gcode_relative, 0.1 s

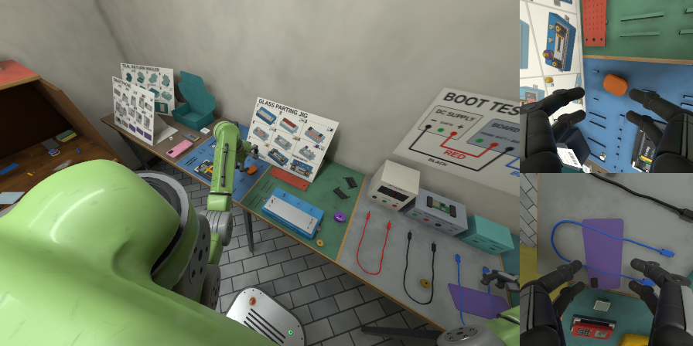R 514 -525 66, 5 -4 -100, 95 32 4, 69, tips 18 -42 144, 18 43 145, -18 42 145, -18 -42 145. L 555 401 99, 44 0 -90, -90 0 -44, 59, tips 18 37 138, 18 -37 138, -18 -38 138, -18 38 138. Base. Camera 99 41 691, 54 35 -76, 54 -84 0

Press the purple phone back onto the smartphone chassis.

T1 G91 G1 X-0.3 Y-0.3 Z-4.5 A0.6 B0.6 C-0.2 S68.0
T2 G91 G1 X0.0 Y0.0 Z0.0 A0.0 B0.0 C0.0 S58.8
